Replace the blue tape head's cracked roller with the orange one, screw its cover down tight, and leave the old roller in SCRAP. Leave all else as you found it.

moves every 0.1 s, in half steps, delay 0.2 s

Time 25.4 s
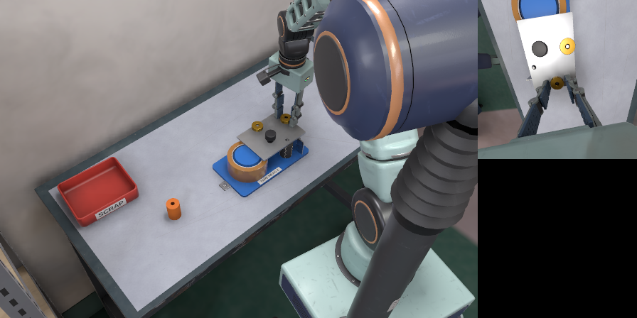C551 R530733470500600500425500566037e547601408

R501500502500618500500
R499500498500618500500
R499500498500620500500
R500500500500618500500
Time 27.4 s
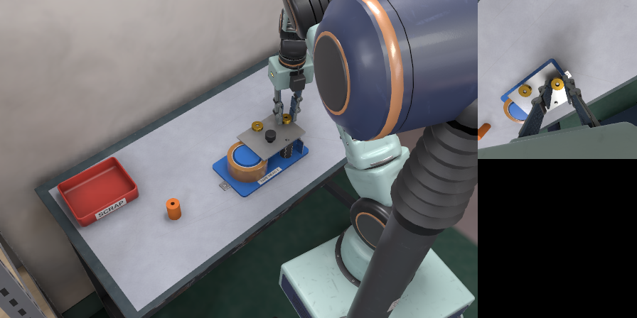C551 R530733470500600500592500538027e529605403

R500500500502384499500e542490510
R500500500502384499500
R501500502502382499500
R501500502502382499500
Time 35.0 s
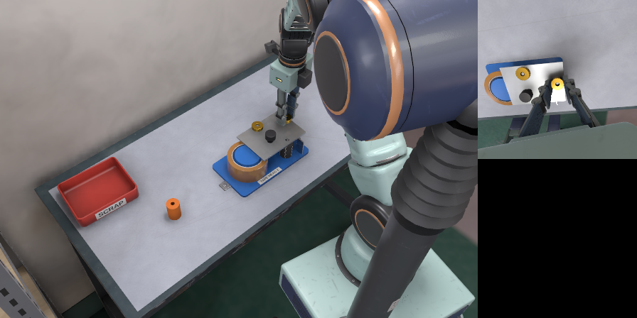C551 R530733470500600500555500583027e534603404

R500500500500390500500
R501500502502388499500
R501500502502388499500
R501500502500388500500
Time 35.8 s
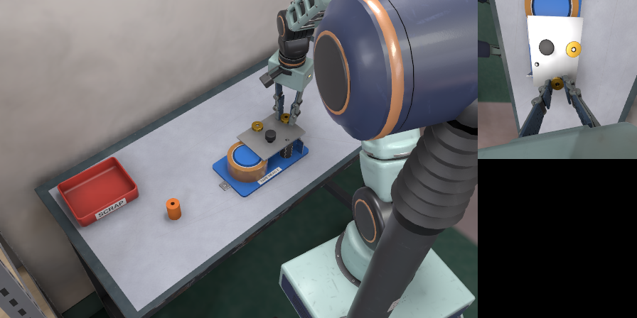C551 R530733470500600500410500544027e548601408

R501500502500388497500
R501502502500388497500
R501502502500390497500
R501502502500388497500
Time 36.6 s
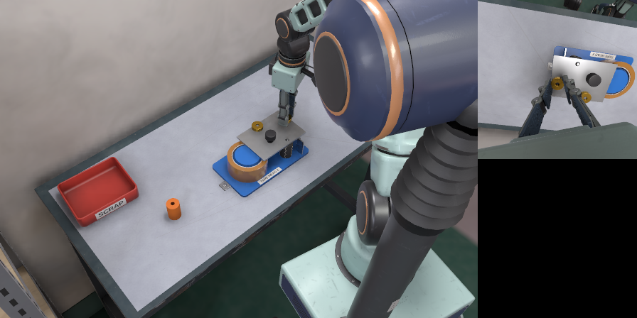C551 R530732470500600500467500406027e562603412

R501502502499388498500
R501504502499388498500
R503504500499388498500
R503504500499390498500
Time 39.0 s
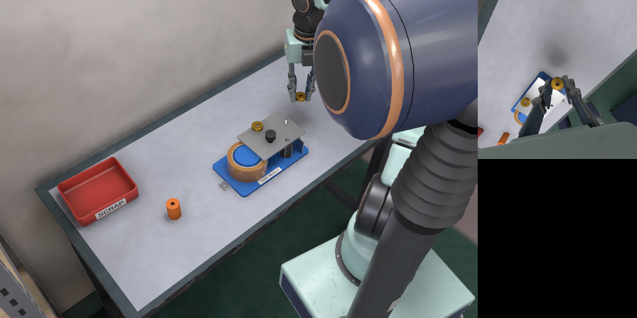C551 R539722480500600499600500509027e588612418

R524552527502602499500
R513568515502604499500
R505578509503602500500
R503576503503594500500
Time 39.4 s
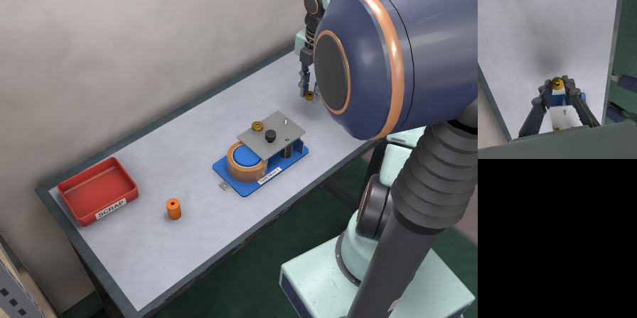C551 R547732490500600499570500429027e584615422

R502568499501580502500
R500546500500550500500
R500526500500520500500
R500512500502506499500
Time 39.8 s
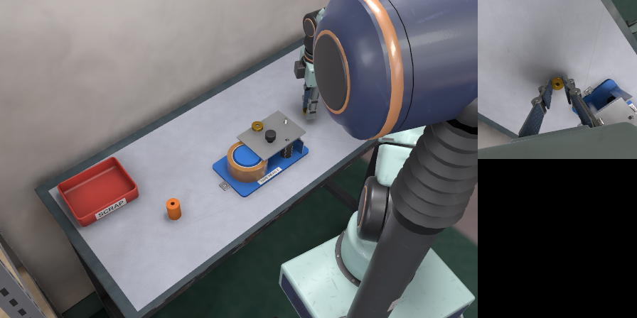C551 R548748490500600500513500401027e577620428

hold
hold
R502504499498500501517
hold
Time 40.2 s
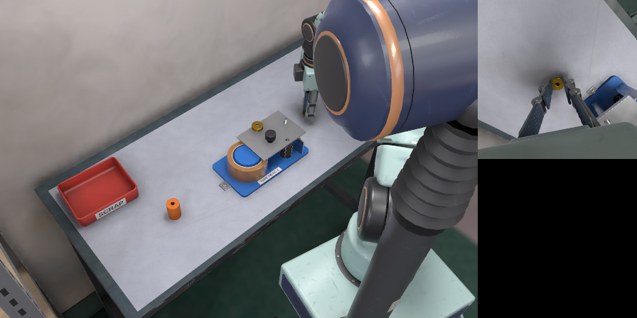C551 R548750490500600500507500400027e575622429

R500502500500498500500
hold
hold
R500500500
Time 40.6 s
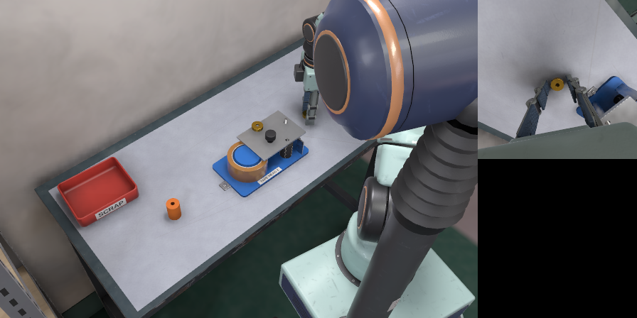C551 R548750490500600500508500400044e576622429

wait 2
R500482500500512500500
R500462500500528500493
R499446498500560500500
R499440498500590500500
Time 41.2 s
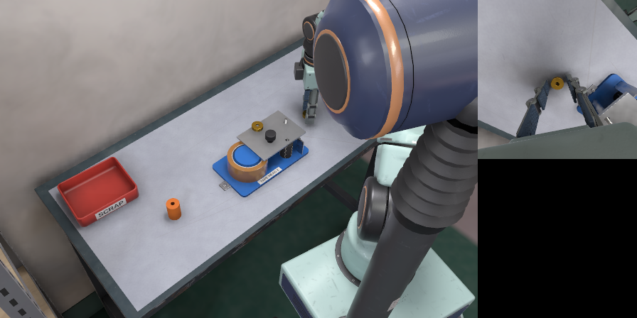C551 R548748490500600500501500400044e575621429

R497440497500604500500e473462470
R495444497500606500500
R492450494500606500500
R484452490501608502500
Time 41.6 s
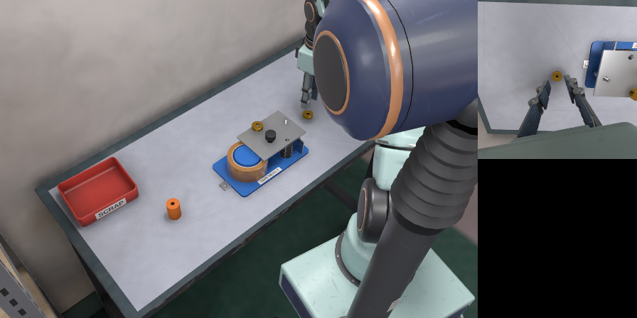C551 R547736490500600500447500415037e570613423

R480462485501604502500
R476468483500606500500
R471474480498606501500
R465480477498604501500
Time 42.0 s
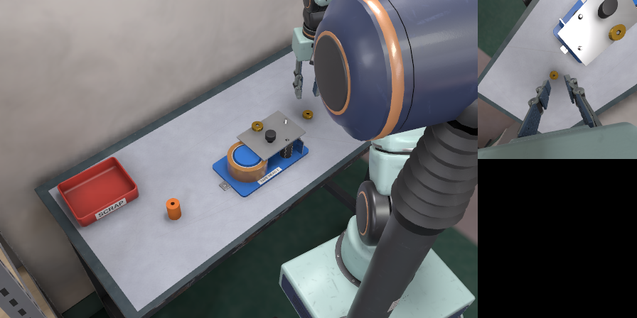C551 R544725487500600501400500491037e562606416

R462486472500604500500
R456492469500606500500
R454496466500604500500
R451498465500604500500
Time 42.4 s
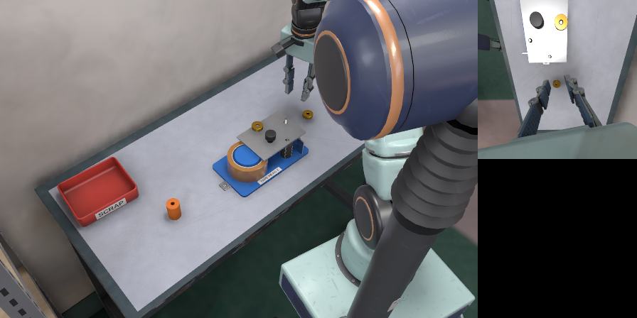C551 R536721482500600500424500565037e553602410

R448500462500606503500
R450502464500606503500
R450500464500608500500e463494474
R447500464500608500500
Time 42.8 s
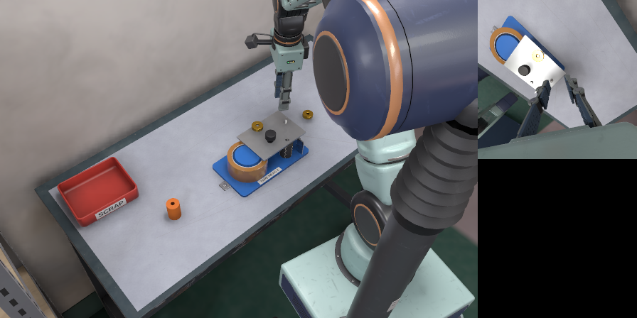C551 R525721474500600500494500600037e543599404

R451502465498606501500
R456508469498604501500
R469516479498590501500
R485522489498568501500
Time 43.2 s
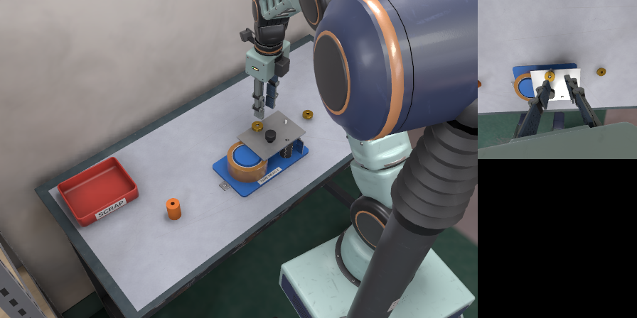C551 R514721466500600500568500573037e534598398

R495518497500536500500e472512497
R499510498500512500500e478510495
R500504500e487506497
R501502502e492504499
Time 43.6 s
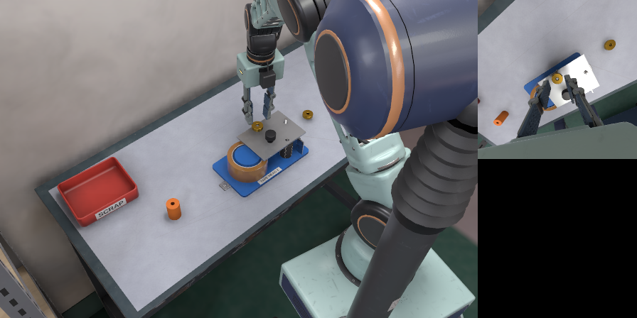C551 R511725464500600500592500539037e527600395

hold
hold
hold
R500516500500508500500e483510501
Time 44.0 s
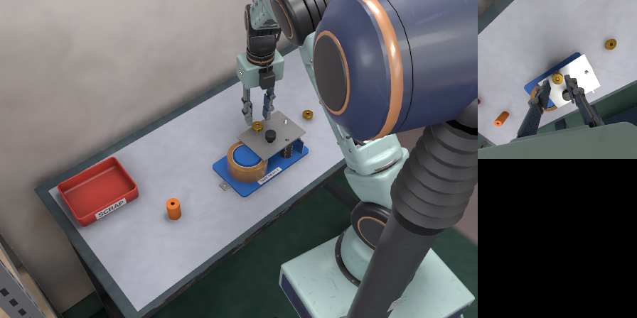C551 R511726464500600500592500539037e525601395

R500530500500516500500e468520503
R499536498500512500500e467524504
R500534500e471522506
R500520500
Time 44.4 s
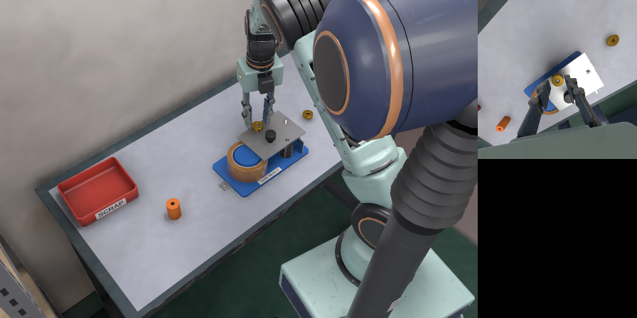C551 R511730464500600500595500532037e522603395

hold
hold
R500500500500500500483
hold
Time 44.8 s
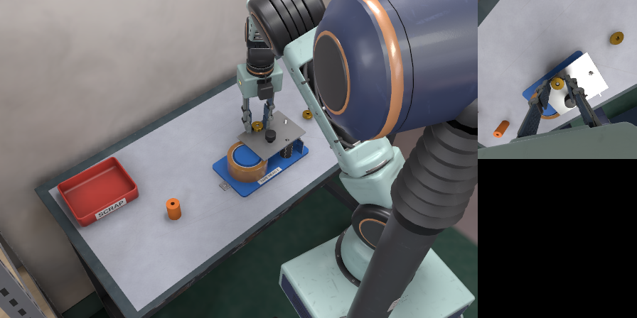C551 R511734464500600500595500532037e518606396

hold
hold
hold
hold
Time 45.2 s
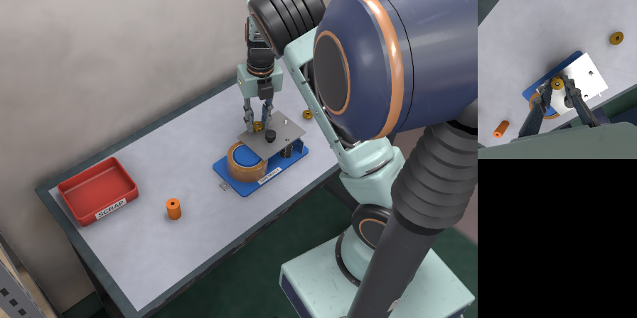C551 R511734464500600500595500532027e518606396

R500500500500500500490
hold
hold
hold
hold
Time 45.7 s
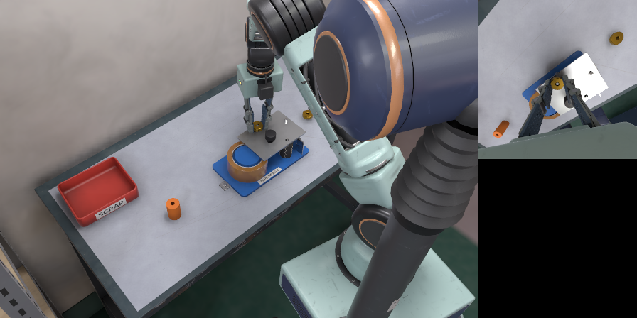C551 R511734464500600500595500532027e518606396

R500500500500452500500
R500500500502402499500
R500500500502384499500
R500500500502382499500
R500500500502382499500
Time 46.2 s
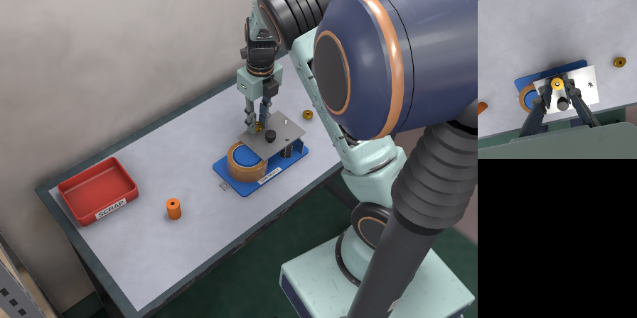C551 R511734464500600500577500563027e521605397

R500498500502384499500
R500498500502382499500
R500498500502384499500
R501498502500384500500
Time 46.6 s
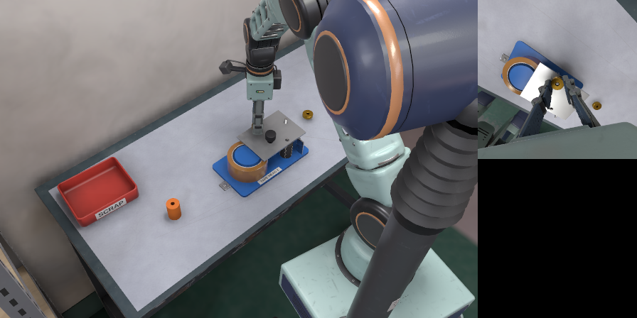C551 R511734463500600500487500599027e528603401

R501500502500384500500
R501500502500382500500
R501500502500382500500
R501500502502380499500
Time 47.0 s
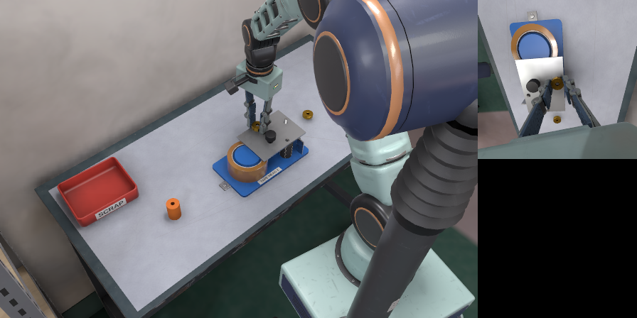C551 R511734463500600500422500562026e535602404

R501500502502382499500
R501500502502384499500e538502518
R503500500500384497500
R503500500500382497500
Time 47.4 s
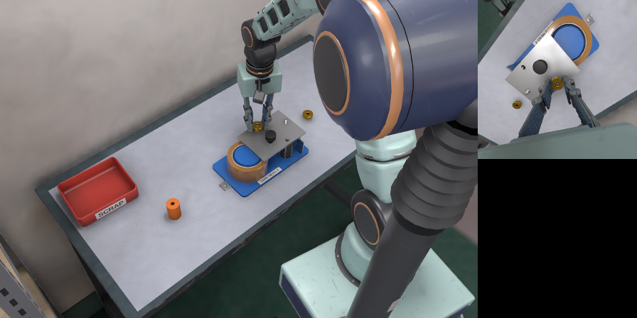C551 R511733463500600500406500467027e542602407

R504500502500382497500
R504500502500382497500
R504500502500384497500
R504500502500382497500
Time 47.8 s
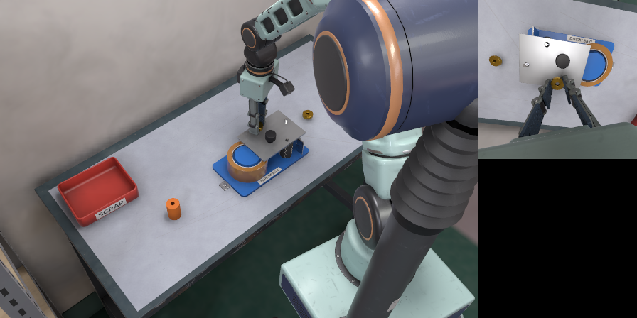C551 R511733463499600500457499410026e550603411

R504502502500382497500
R504502502500382497500
R504502502500382497500
R504502502500382497500
